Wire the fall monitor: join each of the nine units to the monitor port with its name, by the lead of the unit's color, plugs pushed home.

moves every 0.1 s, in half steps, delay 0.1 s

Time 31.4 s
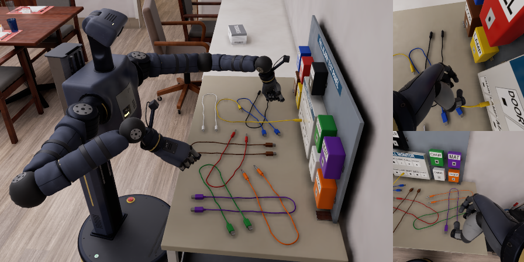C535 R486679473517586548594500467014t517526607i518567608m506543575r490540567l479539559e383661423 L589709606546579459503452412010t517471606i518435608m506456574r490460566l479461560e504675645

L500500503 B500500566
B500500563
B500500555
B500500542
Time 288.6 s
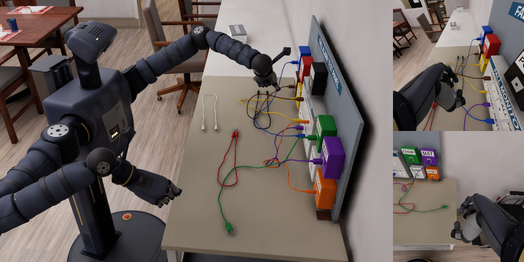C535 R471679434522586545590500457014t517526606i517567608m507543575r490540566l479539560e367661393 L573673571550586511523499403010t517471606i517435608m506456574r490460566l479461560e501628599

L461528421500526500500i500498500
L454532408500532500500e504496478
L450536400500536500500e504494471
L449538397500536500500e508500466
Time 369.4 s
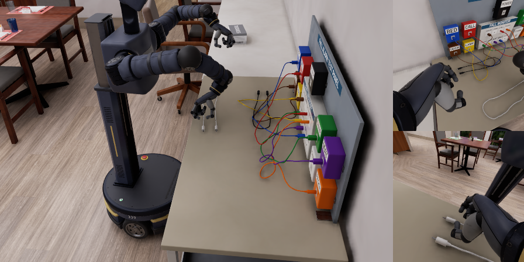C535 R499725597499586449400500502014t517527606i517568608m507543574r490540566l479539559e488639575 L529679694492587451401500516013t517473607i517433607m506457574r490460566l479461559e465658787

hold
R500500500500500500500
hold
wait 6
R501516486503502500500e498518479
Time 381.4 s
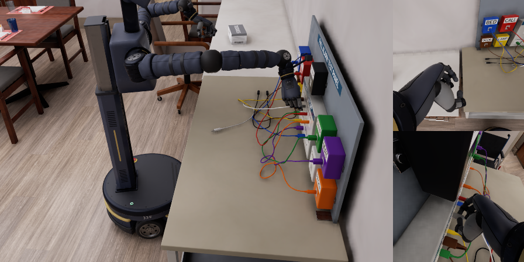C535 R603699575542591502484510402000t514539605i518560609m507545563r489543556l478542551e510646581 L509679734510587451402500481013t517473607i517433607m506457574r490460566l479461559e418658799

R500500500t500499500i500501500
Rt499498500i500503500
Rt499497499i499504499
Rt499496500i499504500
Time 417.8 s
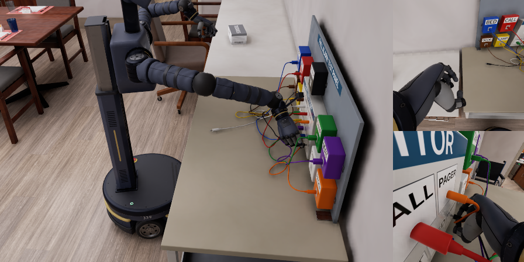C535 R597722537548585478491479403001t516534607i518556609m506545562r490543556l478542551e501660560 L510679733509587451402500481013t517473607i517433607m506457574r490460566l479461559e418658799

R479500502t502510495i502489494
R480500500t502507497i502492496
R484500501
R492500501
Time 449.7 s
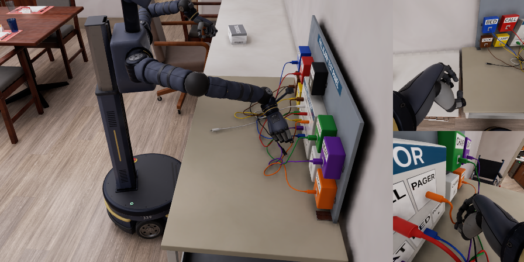C535 R586715540549585481493481402000t517542605i519554606m507544567r490542559l478540554e494655551 L510679733509587451402500481013t517473607i517433607m506457574r490460566l479461559e418658799

R485388536506474499500l500500502
R490400557503472500500t499495499m500500504r500500502l500500502e467460480
R489420579503472500500
R487448600504474501500r500500502
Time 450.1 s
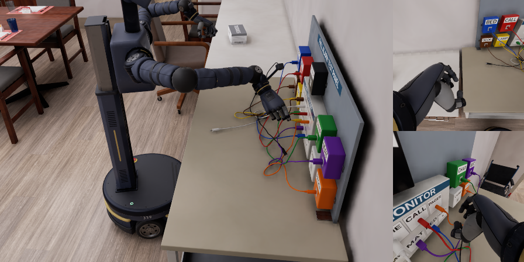C535 R582693550552585493513484402014t517526606i517567608m507543573r490541564l478539558e484645542 L510679733509587451402500481013t517473607i517433607m506457574r490460566l479461559e418658799

R488470613504474501500r500500502l501500501
R487490618504474501500t500500501
R486498619504474501500r500499501
R486500619504474501500l500500501e524482528
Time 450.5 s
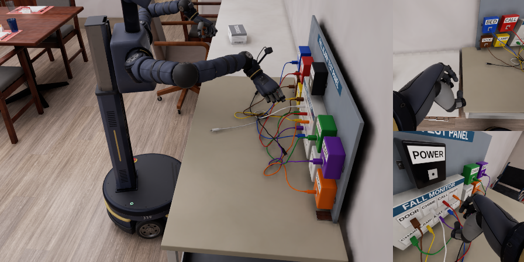C535 R579687575552585506532487406014t517526606i517567608m507543574r490541566l479539559e484642544 L510679733509587451402500481013t517473607i517433607m506457574r490460566l479461559e418658799

R486500619504474501500
R486498619503474502500
R486498619503474502500
R487500618506474502500
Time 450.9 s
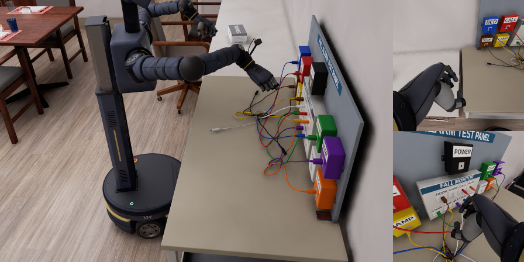C535 R576687602549585518549490414014t517526607i517567608m507543574r490540566l479539560e490638551 L510679733509587451402500481013t517473607i517433607m506457574r490460566l479461559e418658799

R487500618506474502500e533488547
R487498618503472502500e532482554
R487498620503472502500
R486502619503474502500
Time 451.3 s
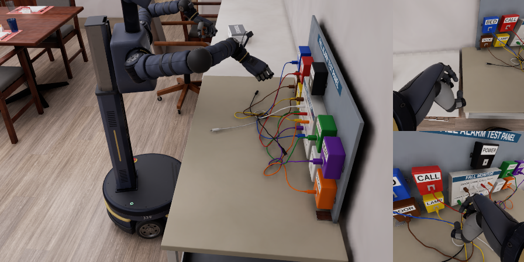C535 R573687628542586529566493425014t517526607i517567608m507543574r490540566l479539560e498636561 L510679733509587451402500481013t517473607i517433607m506457574r490460566l479461559e418658799

R487512618503474502500
R489532609503474502500
R491554598503474502500
R495582574505474504500
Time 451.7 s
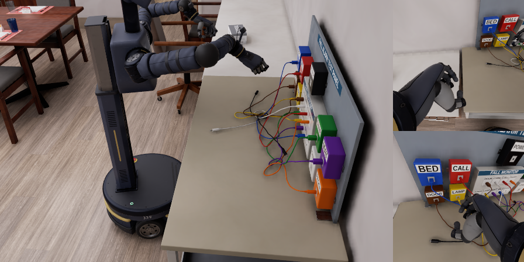C535 R569692653534586539579496439014t517526607i517567608m507543574r490540566l479539560e505636574 L510679733509587451402500481013t517473607i517433607m506457574r490460566l479461559e418658799

R496604549505474504500e520552520
R498608529503476502500e514552508
R498600519502478501500
R500580510502484501500
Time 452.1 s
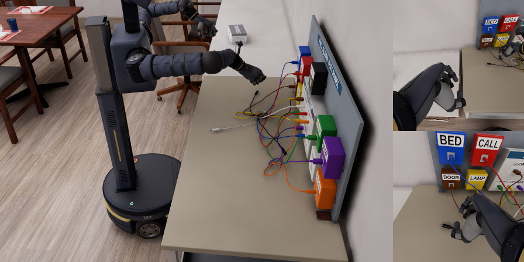C535 R568713664524586546589499455014t517526607i517567608m507543574r490540566l479539560e510647580 L510679733509587451402500481013t517473607i517433607m506457574r490460566l479461559e418659799

R500560503
R498534499
R498518499
R501506498
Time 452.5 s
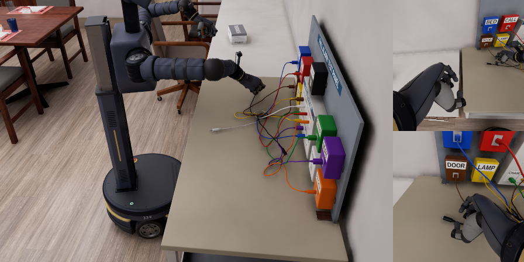C535 R568724665521585548591500459014t517526607i517567608m507543574r490540566l479539560e511655581 L510679733509587451402500481013t517473607i517433607m506457574r490460566l479461559e418659799

hold
R500500500500498500500
hold
R500500497500500500500
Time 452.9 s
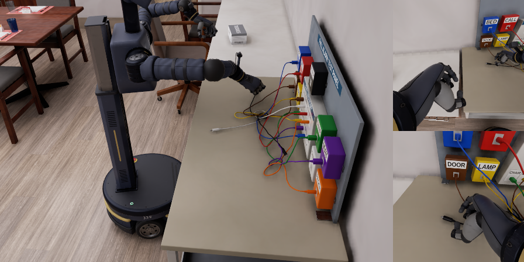C535 R568725665521585548592500460014t517526607i517567608m507543574r490540566l479539560e511655581 L510679733509587451402500481013t517473607i517433607m506457574r490460566l479461559e418659799

hold
R500500500
hold
R502510504
R509528512
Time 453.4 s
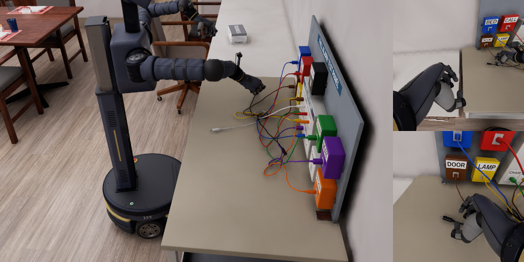C535 R568725665521585548592500460014t517526607i517567608m507543574r490540566l479539560e511655581 L510679733509587451402500481013t517473607i517433607m506457574r490460566l479461559e418659799

R509540514503502500500
R507540510
R504532505
R502522501
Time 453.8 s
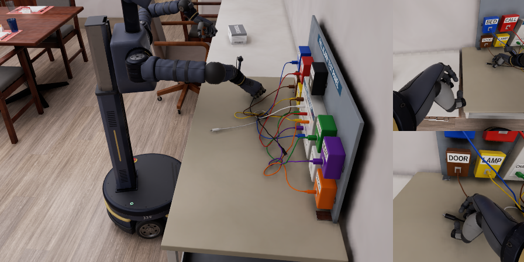C535 R570732668521585549591500459014t517526607i517567608m507543574r490540566l479539560e512661584 L510679734509587451402500481013t517473607i517433607m506457574r490460566l479461559e418659799

R500512500
R500506500
hold
R498502499
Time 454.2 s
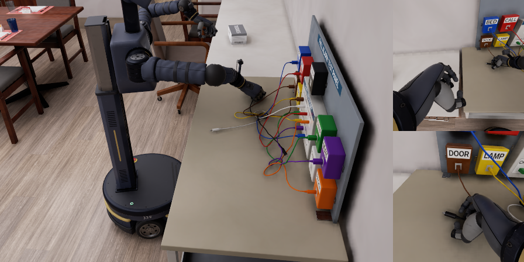C535 R570736668522585549591500459014t517526607i517567608m507543574r490540566l479539560e512663585 L510679733509587451402500481013t517473607i517433607m506457574r490460566l479461559e418659799

Rt501504500i501496500
Rt501505500i501495500
Ri500495500
Ri500495500
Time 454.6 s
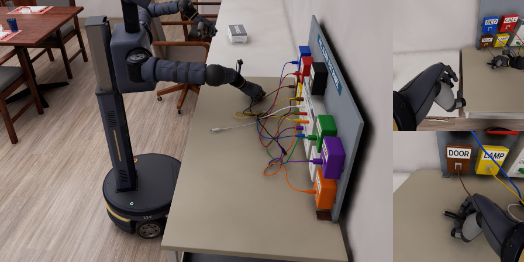C535 R570736668522585549591500459009t518529607i518564608m507543574r490540566l479539560e512663585 L510679733509587451402500481013t517473607i517433607m506457574r490460566l479461559e418659799

Ri500495500
Rt500502500i501495500
Rt499503500i500495500
Rt499504500i500495500
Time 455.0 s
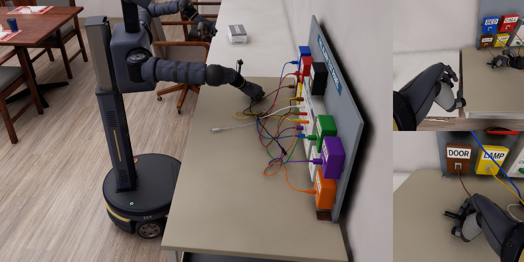C535 R570736668522585548591500459004t518532607i518558608m507543574r490540566l479539560e512663585 L510679733509587451402500481013t517473607i517433607m506457574r490460566l479461559e418659799

Rt499504500i500495500
Ri501495500
Rt500499500i500499500
Rt500504497i501495497m500500499r500500499l500500499
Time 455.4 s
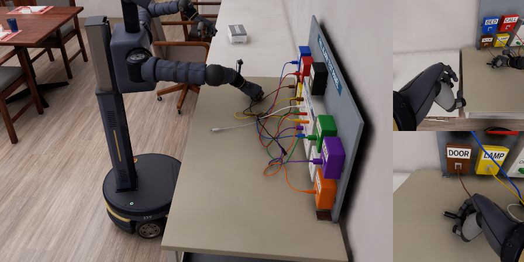C535 R570736668522585549591500459000t518536607i519553609m507543574r490540566l479539560e512663585 L510679733509587451402500481013t517473607i517433607m506457574r490460566l479461559e418659799

Rt501509495i502490494m500500497r500500497l500500497
Rl501500497
R500498500t501508496i502492495m500500497r500500497
R500494500t500506497i501494496m500500497r500500497l501501498
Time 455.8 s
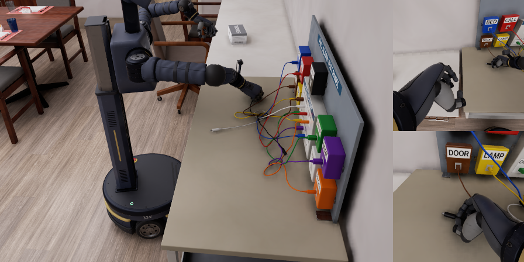C535 R570736668522585548591500459000t518536606i519552608m507543572r490540564l479539557e512663585 L510679733509587451402500481013t517473607i517433607m506457574r490460566l479461559e418659799

R500488500m500500497l501500498
R500478500m500500497r500500497l500500498
R500468500m500500497r500500497l500500498
R500452500e498462496
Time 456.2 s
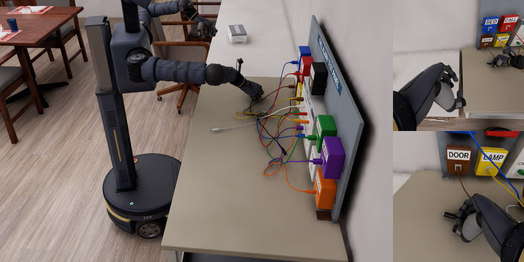C535 R570733668522585548591500459000t518536606i519552608m507543568r490540561l479540555e512662585 L510679733509587451402500481013t517473607i517433607m506457574r490460566l479461559e418659799

R500440500m500500497r500501498l500501498e496456492
R500430500
R500432500
R500456500m500501498r500501499l500501499
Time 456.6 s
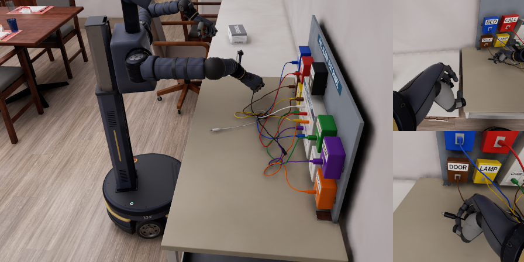C535 R570721668522585549591500459000t518536606i519552608m507543565r490540558l478541552e512654583 L510679733509587451402500481013t517473607i517433607m506457574r490460566l479461559e418659799

hold
hold
Rm500501499r499501499l500500499
R500496500
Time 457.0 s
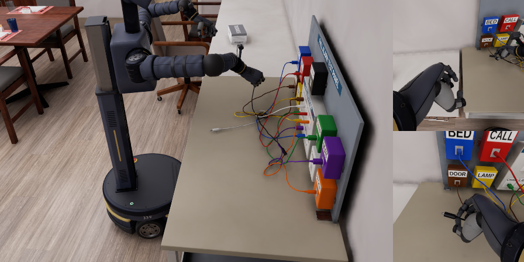C535 R570716668522585548591500459000t518536606i519552608m507544563r490541557l478542552e511651582 L510679733509587451402500481013t517473607i517433607m506457574r490460566l479461559e418659799

R500468500
R500436500500502500500
R500408493502510504500
R500396480503518510500
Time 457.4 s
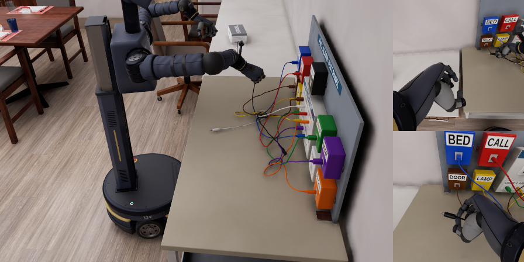C535 R570709668522585549591500458000t518536606i519552608m507545562r490542556l478542551e510647582 L510679733509587451402500481013t517473607i517433607m506457574r490460566l479461559e418659799

R503408450504524511500t501507497r500501499e478448473
R506434415506528512500e471462451
R508464389506530512500
R507484378506530512500t501507496i502493496
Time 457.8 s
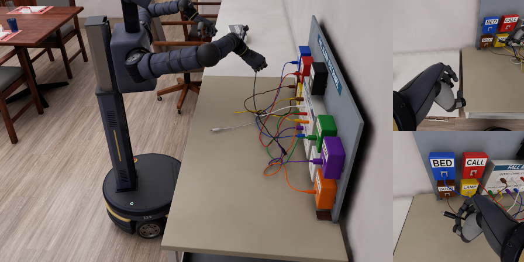C535 R571690657524585547582508444000t518536606i519552608m507545562r490543556l478542551e506637575 L510679734509587451402500481013t517473607i517433607m506457574r490460566l479461559e418658799

R506496375507530510500t500506497i501494497
R508498376507528510500t501507497i501493496
R508500376509528512500
R508500376510530510500t501506497e457508443
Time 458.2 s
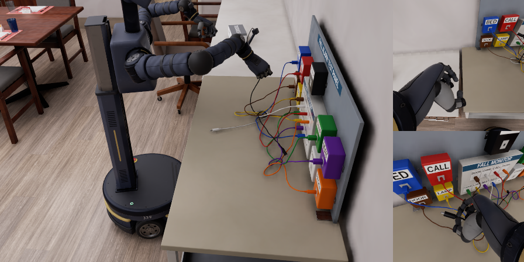C535 R573688630527584547567518428000t517536606i520552608m507545562r490543556l478542551e497638559 L510679733509587451402500481013t517473607i517433607m506457574r490460566l479461559e418658799

R508500376510530507500
R508500376510530507500
R508502376511530508500
R508500376511530508500
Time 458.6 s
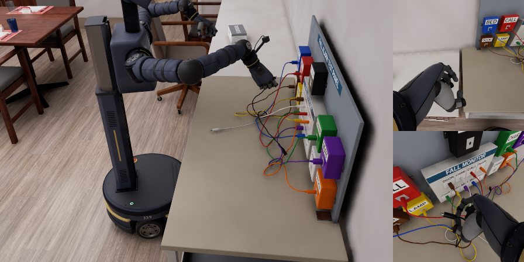C535 R575688603532582547548528417000t518536606i522551608m507545562r490543556l478542551e488641547 L510679733509587451402500481013t517473607i517433607m506457574r490460566l479461559e418658799

R502500377510530507500
R497500378511530506500e460510467
R491504376512530504500
R487508373512530504500
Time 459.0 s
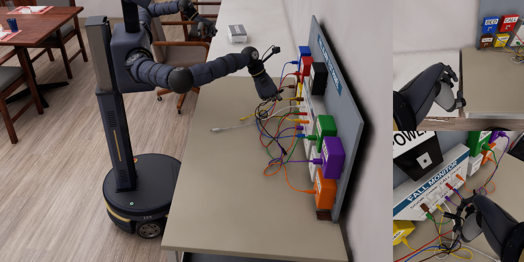C535 R576688576538580546526538411000t518536606i522551608m507545562r490543556l478542551e479645539 L510679733509587451402500481013t517473607i517433607m506457574r490460566l479461559e418658799

R485528376512530504500
R488550386513530502500
R494578411512528501500
R504600441512528501500
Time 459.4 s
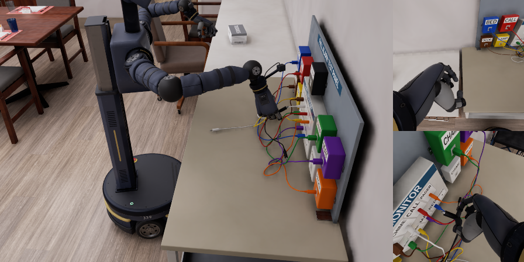C535 R573694550546577544505548412000t517536606i522551608m507545562r490543556l478542551e471650532 L510679733509587451402500481013t517473607i517433607m506457574r490460566l479461559e418658799

R525606466512528501500e529514514
R546596482510526500500t501508496i499493496
R556570492506516499500t501509496i499492495
R555546496503508500500t501510495i499491494
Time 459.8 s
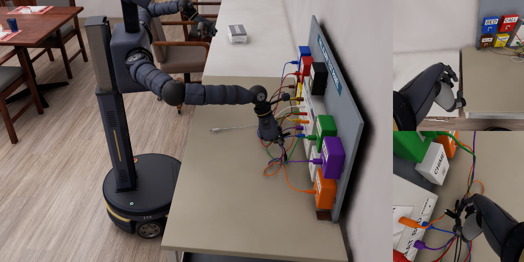C535 R579715540555573541488555417000t517536606i522551608m507545562r490543556l478542551e476654535 L510679733509587451402500481013t517473607i517433607m506457574r490460566l479461559e418658799

R540524497t502512494i500490493
R520512500t502513493i501488492
R507504500t502512494i501489493
R503500500t501508496i501493495
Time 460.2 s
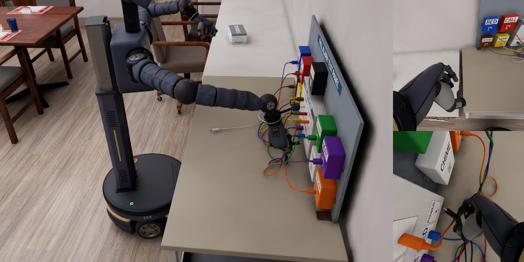C535 R587722540556573540485556419000t517537606i519551608m507545562r490543556l478542551e485657541 L510679733509587451402500481013t517473607i517433607m506457574r490460566l479461559e418658799

Rt501507497i501494496
hold
R500500500
hold
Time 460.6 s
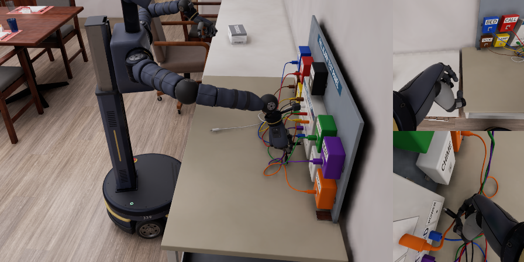C535 R588723540556573540485556419000t517536607i519551608m507545562r490543556l478542551e486657542 L510679733509587451402500481013t517473607i517433607m506457574r490460566l479461559e418658799

hold
hold
hold
hold
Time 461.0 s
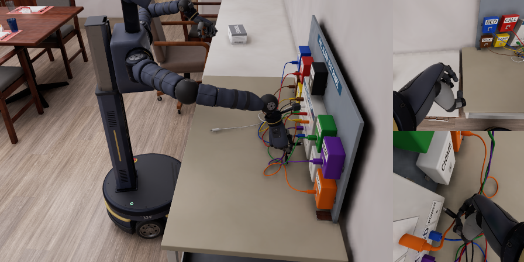C535 R588723540556573540485556419000t517536607i519551609m507545562r490543556l478542551e486658542 L510679733509587451402500481013t517473607i517433607m506457574r490460566l479461559e418658799

hold
hold
R503502502501494506500
R506506505503488512500
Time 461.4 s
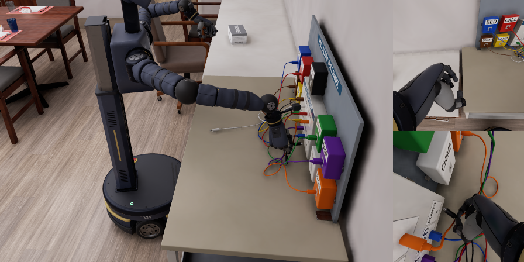C535 R588723540556573540485556419000t517536607i519551609m507545562r490543556l478542551e486658542 L510679733509587451402500481013t517473607i517433607m506457574r490460566l479461559e418658799

R508510506503486512500
R508510506503486512500
R506508505500488513500
R506506505502490511500
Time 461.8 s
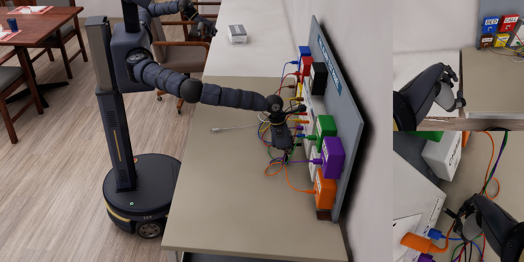C535 R589724541545576546488557419000t517536607i519551609m507545562r490543556l478542551e491659546 L510679733509587451402500481013t517473607i517433607m506457574r490460566l479461559e418658799

R505504504501492508500
hold
R500502500
R500502500
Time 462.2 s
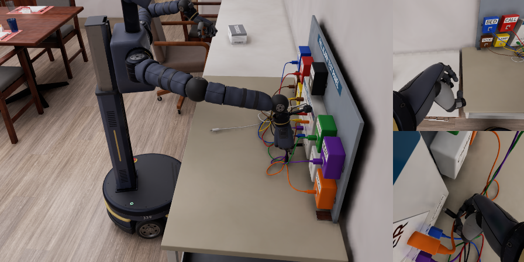C535 R590725542538579549489556418000t517536607i519551609m507545562r490543556l478542551e495660551 L510679733509587451402500481013t517473607i517433607m506457574r490460566l479461559e418658799

hold
hold
hold
R500500500500498500500
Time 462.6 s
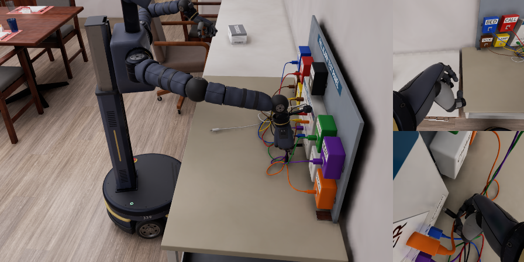C535 R590725542538578549489556418000t517536607i519551609m507545562r490543556l478542551e495661551 L510679733509587451402500481013t517473607i517433607m506457574r490460566l479461559e418658799

hold
R504500498
R507498498
R507498498
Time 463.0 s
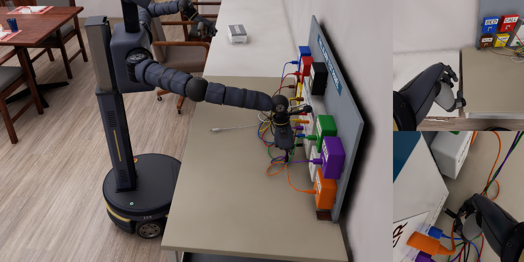C535 R590725542537578549490557418000t517536607i519551609m507545562r490543556l478542551e495661551 L510679733509587451402500481013t517473607i517433607m506457574r490460566l479461559e418658799

R507498498
R505498496
R505498496
R502496497500502497500
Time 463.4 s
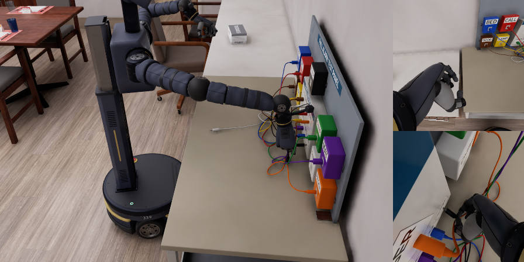C535 R591725541537578549490557418000t517536607i519551609m507545562r490543556l478542551e497661553 L510679733509587451402500481013t517473607i517433607m506457574r490460566l479461559e418658799

R500494497499502494500t502508496i502493495
R499492494499504494500t502509495i502491494
R500492493499506492500t502510494i501489492
R500490493500506490500t502511494i499488491
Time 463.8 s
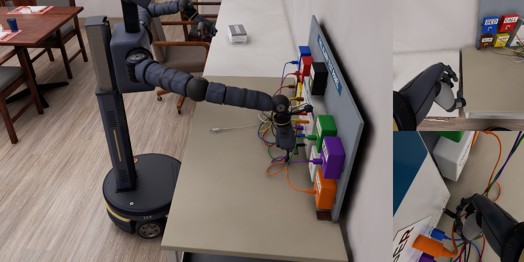C535 R591724541540578548490556418000t517537607i522553610m507545562r490543556l478542551e495661552 L510679733509587451402500481013t517473607i517433607m506457574r490460566l479461559e418658799

R498492493499506492500t503512493i502487490
R499492492499506492500t503514493i503486490
R499492494499506492500
R499492494499506492500
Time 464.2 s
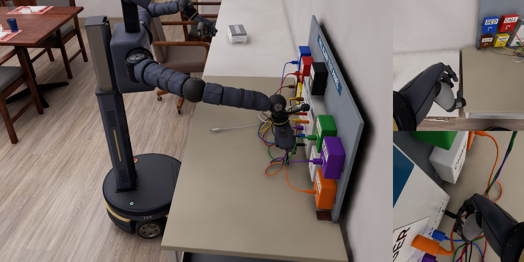C535 R591723540547575546490556418000t516537606i519552609m507545562r490543556l478542551e492659548 L510679733509587451402500481013t517473607i517433607m506457574r490460566l479461559e418658799

R499496494
R499496494500502497500
hold
R501498498
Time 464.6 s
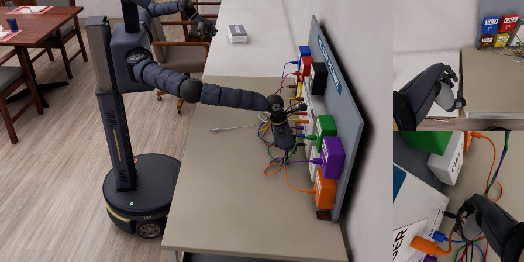C535 R591722539551574544490556418000t516537606i519552610m507545562r490543556l478542551e490659546 L510679733509587451402500481013t517473607i517433607m506457574r490460566l479461559e418658799

hold
hold
hold
hold
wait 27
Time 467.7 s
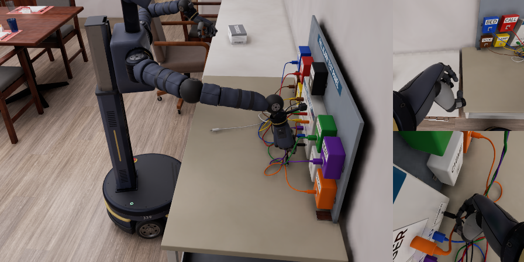C535 R591722539551574544489556418000t516537606i519552610m507545562r490543556l478542551e490659546 L510679733509587451402500481013t517473607i517433607m506457574r490460566l479461559e418658799

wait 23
R502498501t504521486i505479481m500500501r500500501l501500501
R503496502t507530475i508472469
R508496503t508532472i509470466
R510494503i509470465
R512496501r500501499
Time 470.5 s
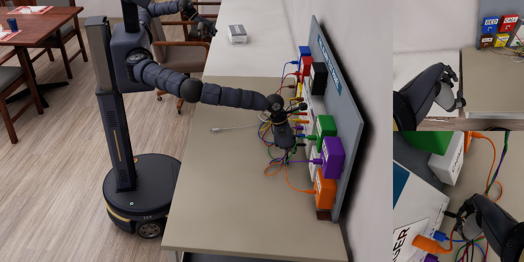C535 R592722539551574544489556418000t516541606i518555610m507545563r490543557l478542552e490659546 L509679733509587451402500481013t517473607i517433607m506457574r490460566l479461559e418658799

R514498498l500500499
R517500498
R518502499
R518502499
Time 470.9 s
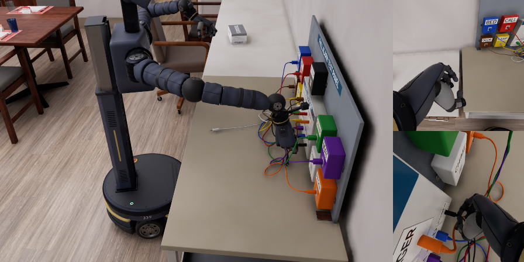C535 R593722539551574544489556418000t516543604i518557609m507545563r490543556l478542551e492659548 L509679733510587451402500481013t517473607i517433607m506457574r490460566l479461559e418658799

R520502497
R522502497
R524502495
R524502495t509526476m500500499
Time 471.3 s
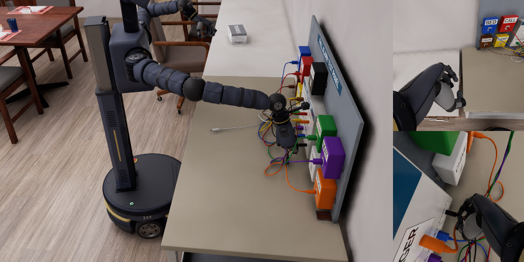C535 R594721540551574544489556418000t515543604i518558609m507545563r490543556l478542551e493660549 L509679734510586451402500481013t517473607i517433607m506457574r490460566l479461559e418658799

R524504498
hold
hold
R513502500
R503500500500498500500t509526478i509466469
